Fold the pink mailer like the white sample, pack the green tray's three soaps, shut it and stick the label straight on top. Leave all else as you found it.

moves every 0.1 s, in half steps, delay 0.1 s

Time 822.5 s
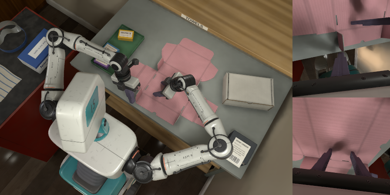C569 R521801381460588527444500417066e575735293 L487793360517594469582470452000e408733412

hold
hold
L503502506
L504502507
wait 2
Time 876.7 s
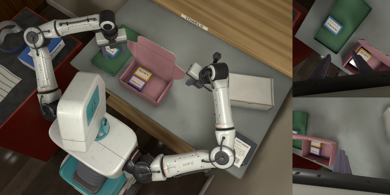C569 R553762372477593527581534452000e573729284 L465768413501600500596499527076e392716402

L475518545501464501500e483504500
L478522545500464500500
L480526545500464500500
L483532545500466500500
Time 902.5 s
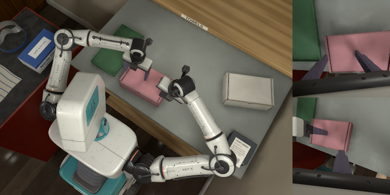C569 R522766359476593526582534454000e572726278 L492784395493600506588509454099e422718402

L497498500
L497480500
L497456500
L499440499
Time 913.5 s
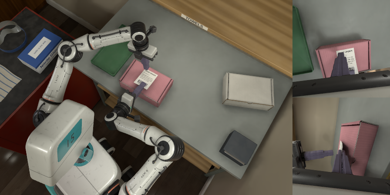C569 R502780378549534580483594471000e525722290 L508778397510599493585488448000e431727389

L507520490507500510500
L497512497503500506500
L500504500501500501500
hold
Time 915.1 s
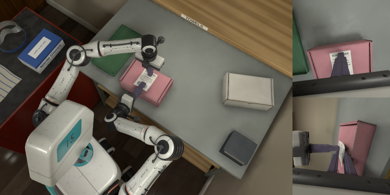C569 R501781378549534580482594471016e525722290 L510785394504600499585496448000e434729388

R499500499
R487500482
R483498460 L500514500
R507484448 L500504500
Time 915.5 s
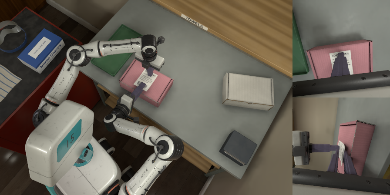C569 R499781375549534580482594471016e524721290 L510785394504600499585496448000e434729388

R538466445 L497490497e503490494
R559456446 L490486484e492484497
R565454452 L481486470e479484504
R558462464 L476498465e473488510
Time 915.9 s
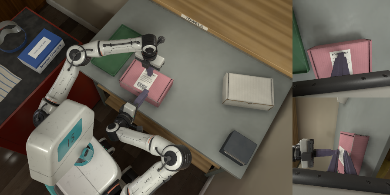C569 R508774363549534580482594471016e534716272 L509783392503600499585497448000e432727388

R542474474500500500534 L477508463e476492510
R523488486 L486516477
L496518493
R501500501 L500518500
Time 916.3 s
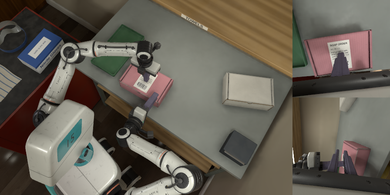C569 R516769359549534581482594471031e538716263 L505785386503600499585497448000e428726390

L500514500
L500504500
L499490499
L490486484
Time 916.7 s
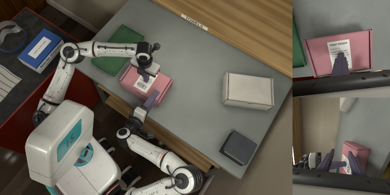C569 R516769359549534580482594471050e538716263 L505785386503600499585497448000e428726390

L481486470
L477498463
L476508465
L486516477e487496504
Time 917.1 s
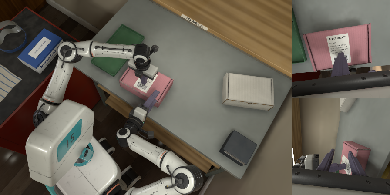C569 R516769359549534580482594471050e538716263 L501784380503600499585497448000e424724391

L496520493e496500501
L500518500
L500512500497500500500
L500494500494500494500
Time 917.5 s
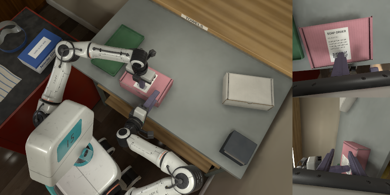C569 R516769359549534580482594471050e538716263 L500786378504600499585496448000e423724391

L497472503491500489540
L489446511487500482540
L476434521484500476540
L462440533483500475540
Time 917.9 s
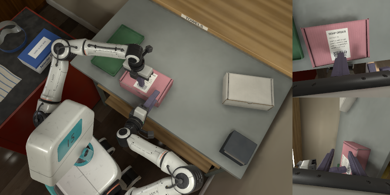C569 R516769359549534580482594471050e538716263 L498778379514599492584483448006e412725395

L453452538484500476540e407518526
L461464534486500480522e424518517
L472476526490500487500
L484488513496502493500
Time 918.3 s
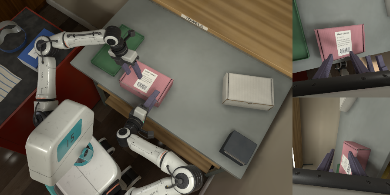C569 R516769359549534580482594471050e538716263 L489768387531593481580464451060e396729399

hold
hold
hold
hold
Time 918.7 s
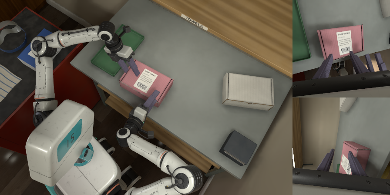C569 R516769359549534580482594471050e538716263 L488767387533592480578462451060e395729399

hold
L501500501
hold
hold
hold
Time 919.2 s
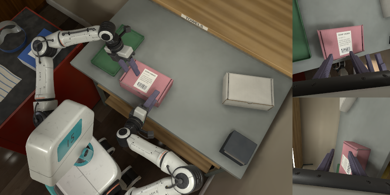C569 R516769359549534580482594471050e538716263 L488767388533592480578462451060e395729399

hold
hold
hold
hold
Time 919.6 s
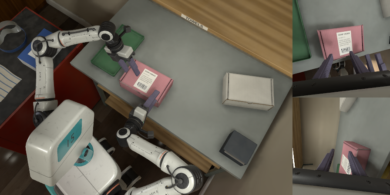C569 R516769359549534580482594471050e538716263 L488767388533592480578462451060e395729399

hold
hold
hold
hold
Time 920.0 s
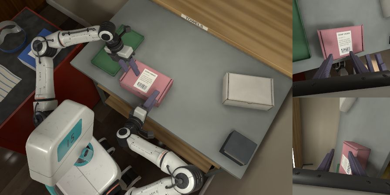C569 R516769359549534580482594471050e538716263 L488767388533592480578462451060e395729399

done
